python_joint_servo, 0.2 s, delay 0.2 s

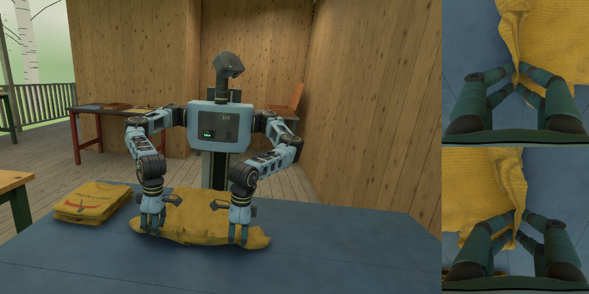R joints 86 19 -95 58 90 -82 39, 594 -132 47, 0 0 -100, 100 0 0, 0, tips 18 -2 130, 19 11 131, -19 2 130, -19 -9 131. L joints 80 19 -84 58 80 -87 39, 594 135 47, 0 0 -100, -100 0 0, 0, tips 20 10 129, 19 -7 127, -19 -8 128, -19 6 127. Torso joints 621. Base. Camera 1215 129 533, -95 -10 -29, -12 99 6
right.servo_j([1.506, 0.330, -1.666, 1.004, 1.578, -1.439, 0.678])
right.gripper.move(0.000)
right.move_thumb(0.018, -0.002, 0.130)
right.move_index(0.019, 0.011, 0.131)
right.move_middle(-0.019, 0.002, 0.130)
right.move_ring(-0.019, -0.009, 0.131)
left.servo_j([1.401, 0.340, -1.464, 1.016, 1.401, -1.526, 0.675])
left.gripper.move(0.000)
left.move_thumb(0.020, 0.010, 0.129)
left.move_index(0.019, -0.007, 0.127)
left.move_middle(-0.019, -0.008, 0.128)
left.move_ring(-0.019, 0.006, 0.127)
torso.move(0.621)
base.move(0.000, 0.000, 0.000)

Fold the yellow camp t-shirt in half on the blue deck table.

right.servo_j([1.481, 0.291, -1.664, 0.915, 1.581, -1.433, 0.620])
right.move_thumb(0.018, 0.027, 0.108)
right.move_index(0.019, -0.033, 0.093)
right.move_middle(-0.019, -0.038, 0.093)
right.move_ring(-0.019, 0.034, 0.094)
left.servo_j([1.387, 0.298, -1.464, 0.923, 1.404, -1.516, 0.625])
left.move_thumb(0.019, -0.016, 0.112)
left.move_index(0.019, 0.028, 0.100)
left.move_middle(-0.019, 0.028, 0.100)
left.move_ring(-0.019, -0.028, 0.100)
